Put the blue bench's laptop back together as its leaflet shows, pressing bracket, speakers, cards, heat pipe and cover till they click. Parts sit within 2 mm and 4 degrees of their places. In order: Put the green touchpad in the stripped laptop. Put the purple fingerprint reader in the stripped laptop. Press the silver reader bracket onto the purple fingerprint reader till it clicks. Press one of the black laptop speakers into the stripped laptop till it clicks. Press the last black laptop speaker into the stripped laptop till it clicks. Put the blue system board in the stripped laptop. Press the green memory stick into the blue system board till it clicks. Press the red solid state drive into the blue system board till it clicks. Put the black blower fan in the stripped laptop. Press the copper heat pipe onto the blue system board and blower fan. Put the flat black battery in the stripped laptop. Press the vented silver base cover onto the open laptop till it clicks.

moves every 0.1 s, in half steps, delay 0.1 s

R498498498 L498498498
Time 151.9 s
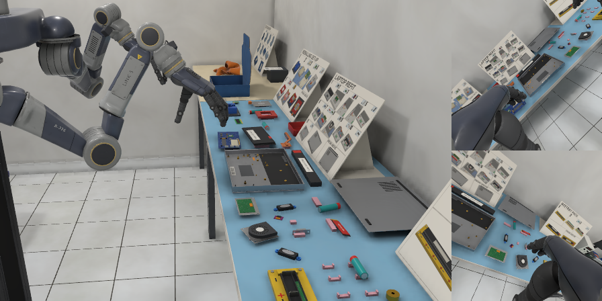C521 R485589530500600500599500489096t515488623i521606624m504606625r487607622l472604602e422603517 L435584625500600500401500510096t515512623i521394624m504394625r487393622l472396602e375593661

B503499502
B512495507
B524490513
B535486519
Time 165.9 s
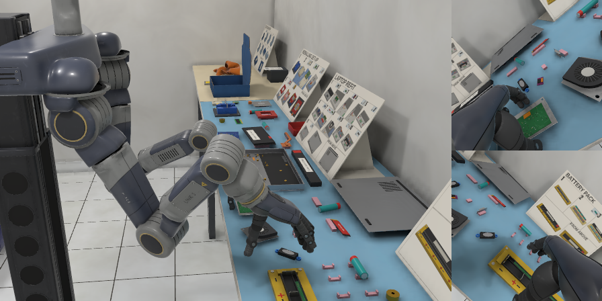C521 R526629447500600500596500527096t515488623i521606624m504606625r487607622l472604602e465634471 L516653537503600500401503490069t515495625i524412625m506411625r490460566l479461559e425642559

Lt500496500i500505500m500504500
Li500506500m500505500
Lt500495500i500506500m500505500
Li500505500m500505500
Lt500495500i500505500m500505500
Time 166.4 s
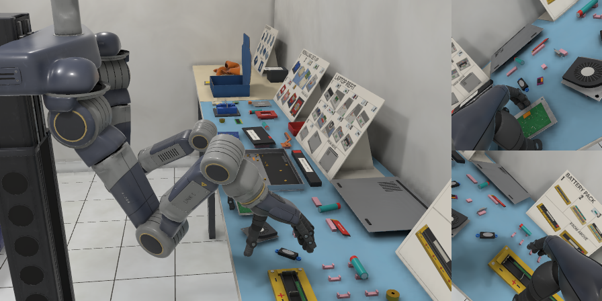C521 R526629447500600500596500527096t515488623i521606624m504606625r487607622l472604602e465634471 L516653537503600499401502490063t515494624i524417625m506416625r490460566l479461559e425642559

Li500505500m500505500
Lt500495500i500505500m500505500
Lt500495500i500505500m500505500
Lt500499500i500499500m500505500
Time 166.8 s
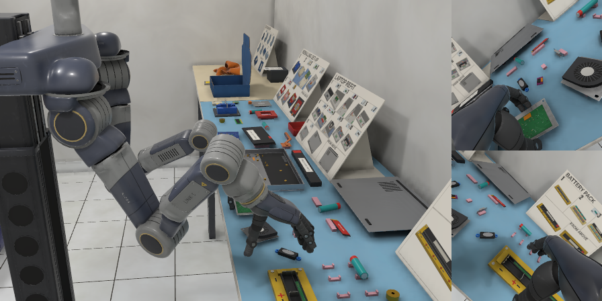C521 R526629447500600500596500527096t515488623i521606624m504606625r487607622l472604602e465634471 L516653537502600499400502490057t515494624i524422625m506422625r490460566l479461559e425642559

Lt500495500i500501500m500501499
Lt500492500i500502500m500501499r500500498l500500498
Lr500500497
Lm500502500r500500497l500500497
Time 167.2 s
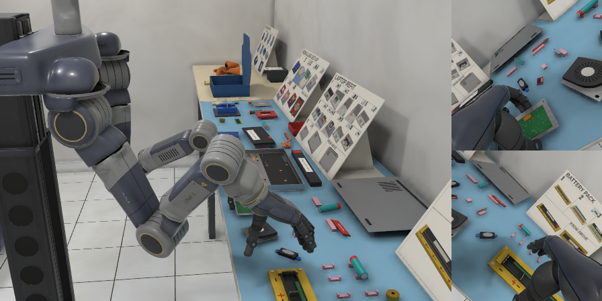C521 R526629447500600500596500527096t515488623i521606624m504606625r487607622l472604602e465634471 L516653537502600499401502490056t515494624i524423625m506423625r490460565l479461559e425642559

L500498502t500492500m500503500r500500497
L500488502i499503500r500500497l500500498e501498486
L498474502r500499498l500499498
L496454500r500499498l500499498
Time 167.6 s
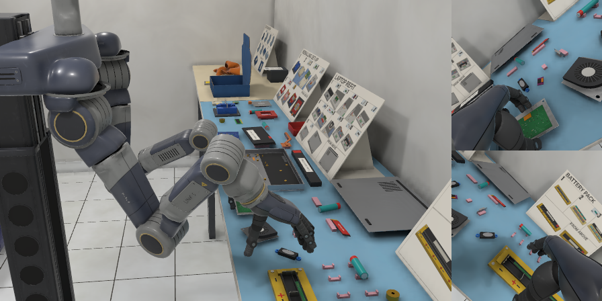C521 R526629447500600500596500527096t515488623i521606624m504606625r487607622l472604602e465634471 L516651537503600500401503490055t515493624i524423626m506423626r490460561l479460556e426642557

L498442510
L500450542
L502468574r499499499
L505486594
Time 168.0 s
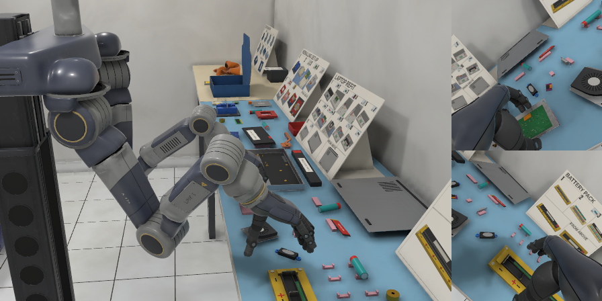C521 R526629446500600500596500527096t515488623i521606624m504606625r487607622l472604602e465634471 L516642541503600500401503490055t515493624i523423626m506423626r490459560l478459554e429640554

L505496604500502500500
L503498606
L503498604
L503500602502500500500e526494505
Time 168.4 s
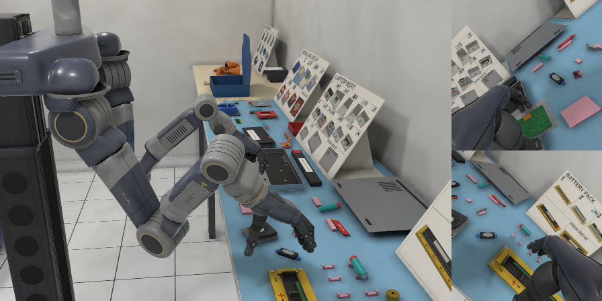C521 R526629447500600500596500527096t515488623i521606624m504606625r487607622l472604602e465634471 L517640563503600500400503491055t515493624i523423626m506423626r490459559l478459554e432640557

L505498602
L505498602500502500500
L503502600
L502510584
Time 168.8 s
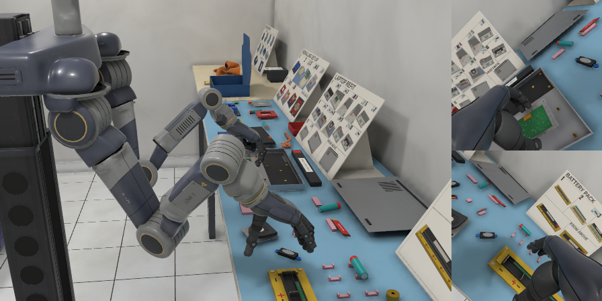C521 R526629447500600500596500527096t515488623i521606624m504606625r487607622l472604602e465634471 L519640586503600500400502492055t515493624i523423626m506423626r490459559l478459554e440639559

L501518562
L500526534
L498528510
L498516500
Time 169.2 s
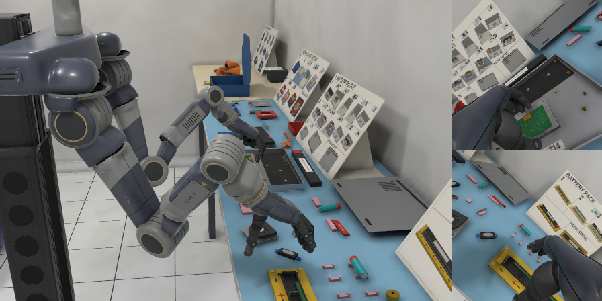C521 R526629447500600500596500527096t515488623i521606624m504606625r487607622l472604602e465634471 L519644600502600500400502492055t515493624i523423626m506423626r490459559l478459554e444638563

hold
hold
hold
hold
L500508502500498498500
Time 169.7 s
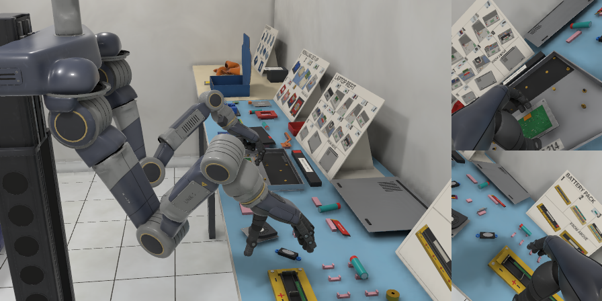C521 R526629447500600500596500527096t515488623i521606624m504606625r487607622l472604602e465634471 L520646600503600500400503492055t515493624i523423626m506423626r490459559l478459554e442639563

L500518504498496498500
L500520502
L500518502t500495500i500503499m500503499
Lt500498500i500501500m500501500
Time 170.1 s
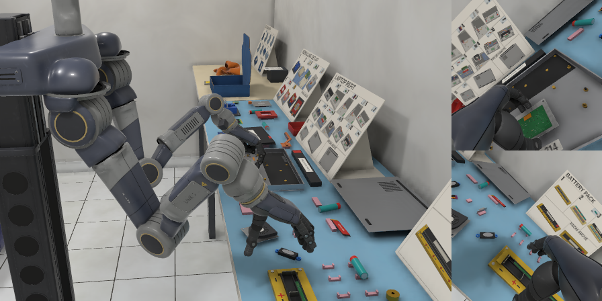C521 R526629447500600500596500527096t515488623i521606624m504606625r487607622l472604602e465634471 L520649601503600499401503490055t515493624i523423626m506423626r490459559l478459554e440640563

L498502500t500501500i500499500m500499500
Lt500502500i500497500m500497500
Lt500503500i500496500m500496500
Lt500504500i500495500m500496500
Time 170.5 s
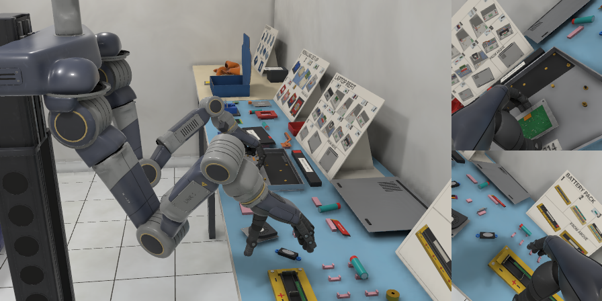C521 R526629447500600500596500527096t515488623i521606624m504606625r487607622l472604602e465634471 L520651601503600499401503490058t515494624i523422626m506421626r490459559l478459554e439640564

Lt500502500i500492500m500492500r500500502l500500502
Lt500499500r500500503l500500503
L498498500t500497500r500500504
L498488500
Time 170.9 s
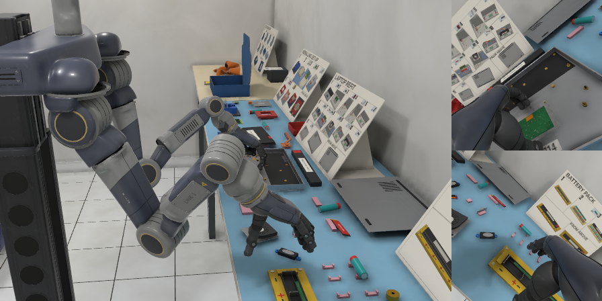C521 R526629447500600500596500527096t515488623i521606624m504606625r487607622l472604602e465634471 L520651601503600499401503490068t515497624i523414626m506414626r490459561l478459556e439640564

L498476500r500500502l500500501
L498460500r500500502l500500501e535484488
L498450500
L498456500
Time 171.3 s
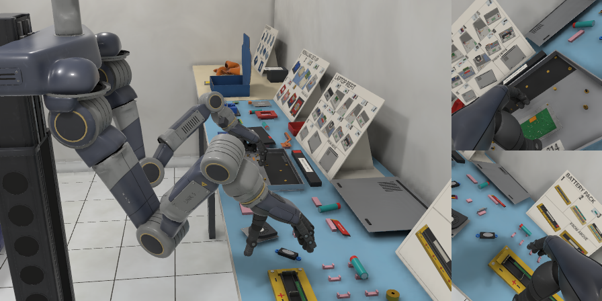C521 R526629447500600500596500527096t515488623i521606624m504606625r487607622l472604602e465634471 L520644601504600499401503490067t515494624i523413626m506412626r490459564l478459558e445638562

L498470502r500501501l501501501
L498484502
Lr500501501
L498498500l501501501
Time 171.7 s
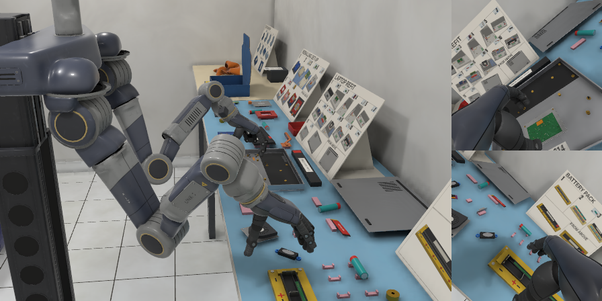C521 R526629447500600500596500527096t515488623i521606624m504606625r487607622l472604602e465634471 L520639601503600499401503490067t515494624i523413626m506412626r490460565l478460559e448636561

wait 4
L500500498
hold
hold
hold
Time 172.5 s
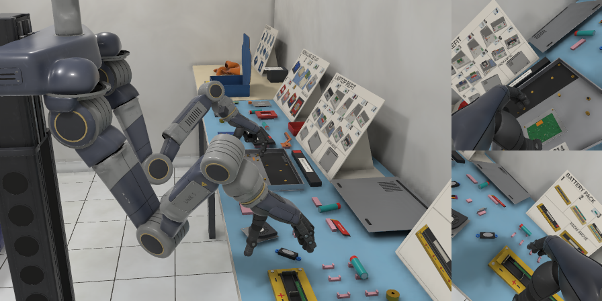C521 R526629447500600500596500527096t515488623i521606624m504606625r487607622l472604602e465634471 L520639600503600499401503490067t515494624i523413626m506412626r490460566l479461560e448636561

Li500499500m500501500
Lt500504501i498494501m499513496
Lt500511500i495488500m499534479
Lt500515499i494485498m500539462
Lt500513498i494489497m501527460
Li496494498
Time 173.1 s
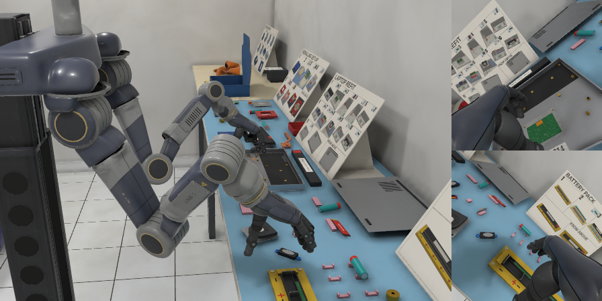C521 R526629447500600500596500527096t515488623i521606624m504606625r487607622l472604602e465634471 L520639600503600499401503490066t515504625i519401626m505446604r490460566l479461560e448636561

Lm501503490
Lm500501494
Lm500500495
hold
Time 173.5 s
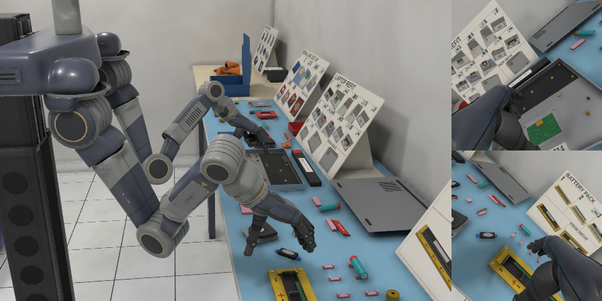C521 R526629447500600500596500527096t515488623i521606624m504606625r487607622l472604602e465634471 L520639600503600499401503490071t515512623i515394623m506457577r490460566l479461560e448636561

hold
hold
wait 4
L501498486500502500500t500494502i500506502
L507498470500506500500t500485501i500516500
